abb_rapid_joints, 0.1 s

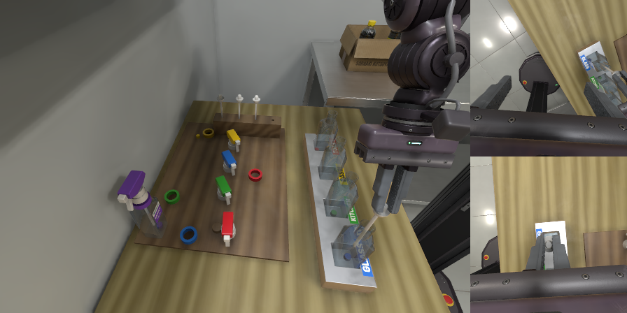R joints 63 85 -76 131 -56 -13 -85, 413 -254 245, 34 25 -91, 57 -82 -1, 11. L joints 146 -8 -135 98 -29 48 -159, 441 -51 386, 0 0 -100, 0 -100 0, 110. Torso joints 921. Base. Camera 723 -284 562, -52 -49 -70, -67 74 -2
T_ROB_R: MoveAbsJ [63.3,85.1,-76.0,130.7,-56.4,-12.9,-85.5], vmax, fine, tool0;
T_ROB_R: g_MoveTo 11.1;
T_ROB_L: MoveAbsJ [146.2,-7.8,-134.5,98.4,-28.5,48.1,-159.1], vmax, fine, tool0;
T_ROB_L: g_MoveTo 110.0;
Set_torso [920.8];
Set_base [0.0,0.0,0.0];

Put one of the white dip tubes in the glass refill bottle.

T_ROB_R: MoveAbsJ [58.6,83.8,-79.1,128.0,-49.5,-16.5,-90.2], vmax, fine, tool0;
T_ROB_R: g_MoveTo 7.3;
T_ROB_L: MoveAbsJ [146.2,-7.8,-134.5,98.5,-28.5,48.1,-159.1], vmax, fine, tool0;
Set_base [-0.1,-0.1,0.0];
